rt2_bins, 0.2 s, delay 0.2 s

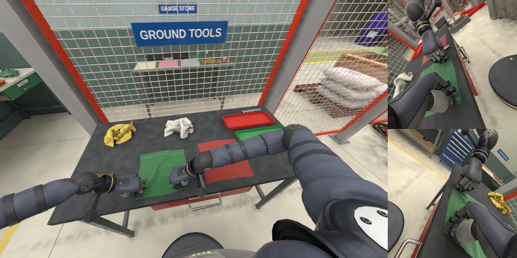R 373 -17 867, 0 2 -100, 24 97 2, 0, tips 14 42 123, 22 54 126, 4 55 126, -13 57 123, -29 57 110. L 384 168 867, 1 -2 -100, -10 99 -2, 0, tips 15 -49 121, 23 -57 126, 4 -50 123, -13 -56 122, -29 -58 110. Base. Head -15 45. Camera 129 -21 1479, 68 -18 -71, -26 -97 0

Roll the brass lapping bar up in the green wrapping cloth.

0 128 127 127 129 127 128 161 128 129 129 128 128 127 128 128 128 128 129 127 128 129 128 128 130 128 128 128 128 155 128 125 128 128 129 128 129 126 128 128 127 128 128 127 128 128 128 128 128 128
